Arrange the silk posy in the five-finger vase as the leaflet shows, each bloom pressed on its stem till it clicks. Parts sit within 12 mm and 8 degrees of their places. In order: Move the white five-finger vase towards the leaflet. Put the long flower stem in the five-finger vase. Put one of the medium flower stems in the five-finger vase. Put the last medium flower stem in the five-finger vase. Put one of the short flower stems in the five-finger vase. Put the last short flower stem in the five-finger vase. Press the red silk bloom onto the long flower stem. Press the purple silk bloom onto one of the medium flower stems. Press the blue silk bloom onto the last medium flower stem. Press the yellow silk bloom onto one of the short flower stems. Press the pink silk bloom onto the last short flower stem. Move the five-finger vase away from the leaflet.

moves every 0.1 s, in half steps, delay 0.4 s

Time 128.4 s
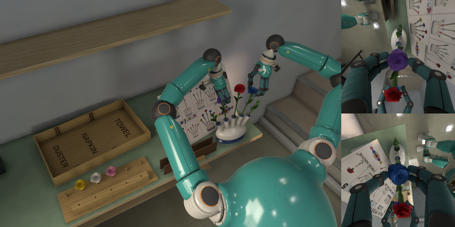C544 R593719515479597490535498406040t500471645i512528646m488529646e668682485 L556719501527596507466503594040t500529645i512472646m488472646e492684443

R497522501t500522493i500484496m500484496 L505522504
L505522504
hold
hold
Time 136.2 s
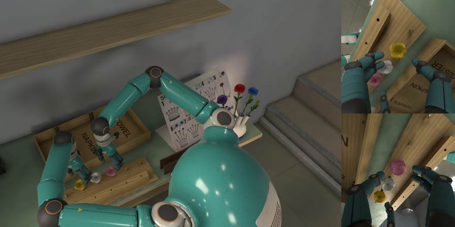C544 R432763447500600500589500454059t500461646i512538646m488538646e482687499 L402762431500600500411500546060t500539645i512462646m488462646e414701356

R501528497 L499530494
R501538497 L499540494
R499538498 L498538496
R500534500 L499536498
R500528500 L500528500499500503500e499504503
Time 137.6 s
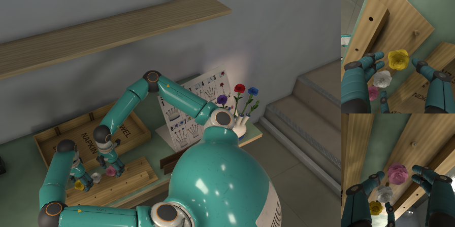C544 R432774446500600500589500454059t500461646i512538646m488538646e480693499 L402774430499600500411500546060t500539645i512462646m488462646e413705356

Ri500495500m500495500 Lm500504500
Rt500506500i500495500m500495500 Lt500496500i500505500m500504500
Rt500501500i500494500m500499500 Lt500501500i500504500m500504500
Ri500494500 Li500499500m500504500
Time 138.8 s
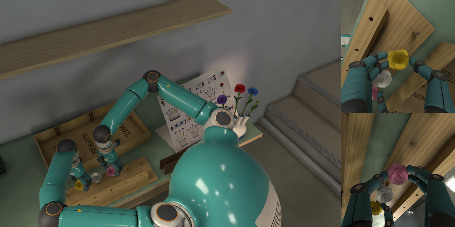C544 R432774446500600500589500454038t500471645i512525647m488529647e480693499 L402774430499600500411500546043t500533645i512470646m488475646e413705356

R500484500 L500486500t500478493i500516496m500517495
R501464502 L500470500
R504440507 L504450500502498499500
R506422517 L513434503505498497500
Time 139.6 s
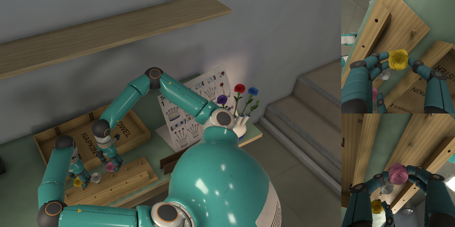C544 R433764447500600500589500454037t500472645i512525646m488528646e482689500 L402766430500600501411500546037t500529645i512473646m488476646e414703356

R522400570 L565414518527498486500
R522400570 L564416519526498485500
R523400571 L557424518522498486500
R523402571 L548436514520498490500e510480484
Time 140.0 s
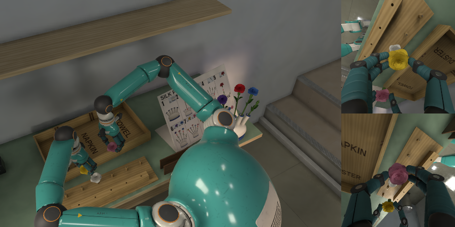C544 R437743460500600500589500454037t500472645i512525646m488528646e492680507 L413747434507598516411499545037t500529645i512473646m488476646e416697350

R522402570 L534454510514500493500
R521402568 L522470507511500495500
R519410564 L511488503
R517422556 L503496501
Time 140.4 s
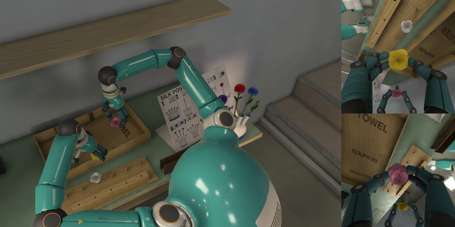C544 R442721475500600500589500454037t500472645i512525646m488528646e504673514 L427730438516593533410500543037t500529645i512473646m488476646e418692345

R514444540
R508464525e510486493
R502482513
hold
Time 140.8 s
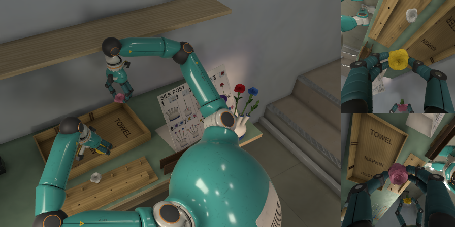C544 R447701489500600500589500454037t500472645i512525646m488528646e511669516 L431724439518590539410500543037t500529645i512473646m488476646e419690343

hold
hold
B499499497
B496497489
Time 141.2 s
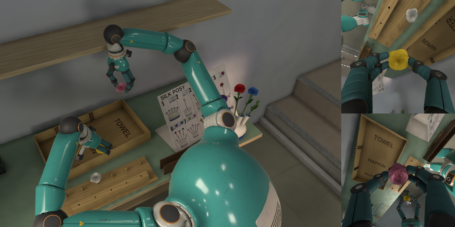C544 R448694494500600500589500454037t500472645i512525646m488528646e513666515 L431724439518590539410500543037t500529645i512473646m488476646e419690343

R503500501 B492494478
B487491466
B483488455
B480486446
B477485438
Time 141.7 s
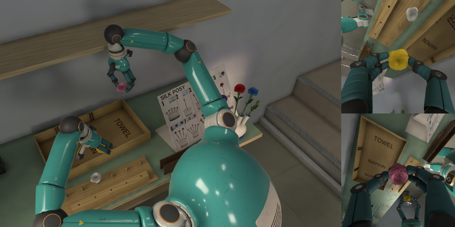C544 R449694495500600500589500453037t500472645i512525646m488528646e515666515 L431724440519590539410500544037t500529645i512473646m488476646e419690345

B474483432
B472482427
B471481423
B471481421
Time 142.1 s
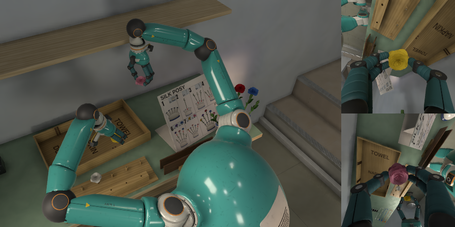C544 R471694507500600500581500442037t500472645i512525646m488528646e539666518 L447724455524590536417500555037t500529645i512473646m488476646e421690361

B471481422
B472481425
B474482429
B476484435
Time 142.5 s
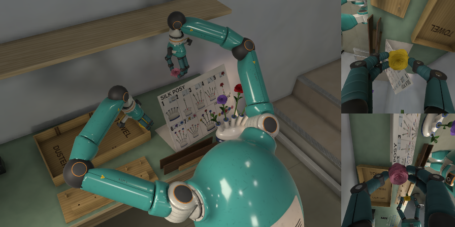C544 R511694520500600500567500426037t500472645i512525646m488528646e579666516 L475724475531590530431500572037t500529645i512473646m488476646e430690389

B478486442
B482488451
B486490461
B490492471
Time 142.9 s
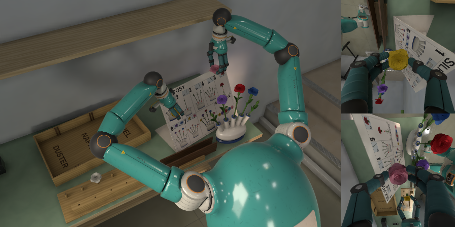C544 R554694525500600500548500412037t500472645i512525646m488528646e619666506 L509724488537590522449500586037t500529645i512473646m488476646e445690415

B494495483
hold
Ri500483494
hold
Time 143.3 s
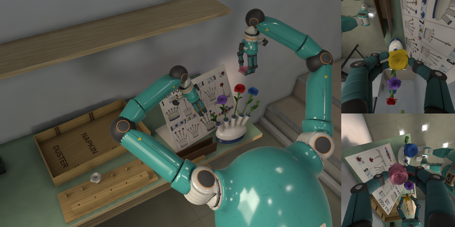C544 R582694522500600500534500406037t500472645i512525646m488528646e644666493 L532724493540590516463500593037t500529645i512473646m488476646e458690430

hold
hold
hold
hold
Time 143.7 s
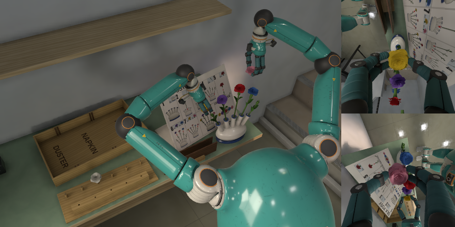C544 R588694521500600500532500405037t500472645i512525646m488528646e649666490 L537724493540590515465500594037t500529645i512473646m488476646e461690433

R513514500498500506500 L511510504499500502500
R530528500495500515500 L523518508
R552550503489498526500 L527524509499500502500
R567568502487496533500 L519526506499500502500
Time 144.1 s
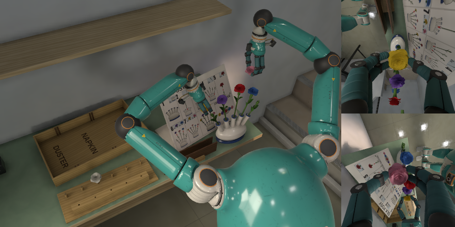C544 R588694521500600500532500405037t500472645i512525646m488528646e648666490 L537724493541590515465500594037t500529645i512473646m488476646e461690433

R571586501484498541500 L509518503
R568596500483498545500
R557596500484498541500
R540588499487498533500
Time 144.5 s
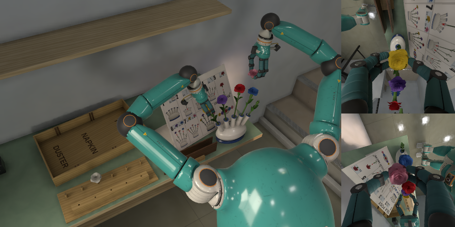C544 R593700521490599496532500405037t500472645i512525646m488528646e660671491 L540727495540591515465500594037t500529645i512473646m488476646e463691436

R516566497491498520500
R499542497
R494520498499500502500
hold
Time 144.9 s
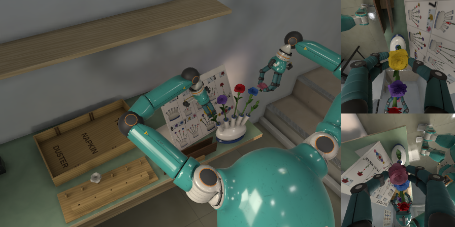C544 R607720521461591485534499406037t500472645i512525646m488528646e686688485 L542730495539591515465500594037t500529645i512473646m488476646e463692437

hold
hold
E492500
E468500
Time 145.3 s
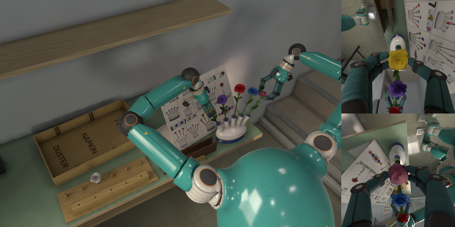C544 R608730520452586481535498406037t500472645i512524646m488528646e691692482 L541730495539591515465500594037t500529645i512473646m488476646e463691437

E437500
E412500
E406500
E421500
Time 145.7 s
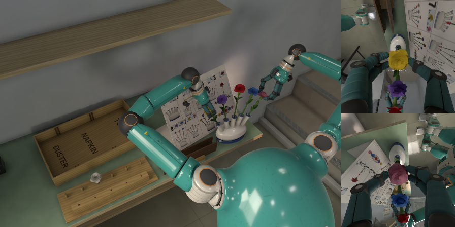C544 R608730520452586481535498406037t500472645i512524646m488528646e691692482 L541729495539591515465500594037t500529645i512473646m488476646e463691437

hold
hold
hold
hold
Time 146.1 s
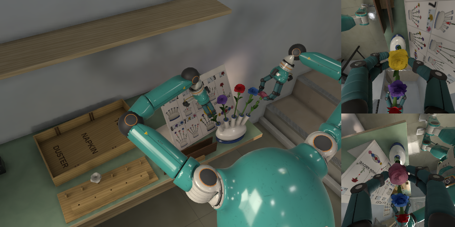C544 R608730520452586481535498406037t500472645i512524646m488528646e691692482 L541729495539591515465500594037t500529645i512473646m488476646e463691437

hold
hold
hold
R496508501 L503506504
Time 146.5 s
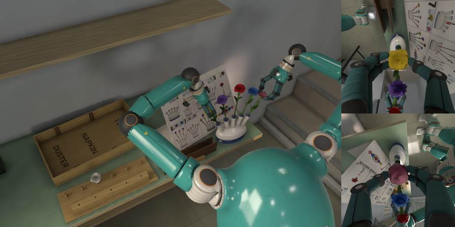C544 R608730520452586481535498406037t500472645i512524646m488528646e691692482 L541729495539591515465500594037t500529645i512473646m488476646e463691437

R494514501e496498503 L505512507
R494516501e496498503 L507516507
R494510499e496498503 L507512505
R496506499e498496500 L504508501
Re498496500
hold
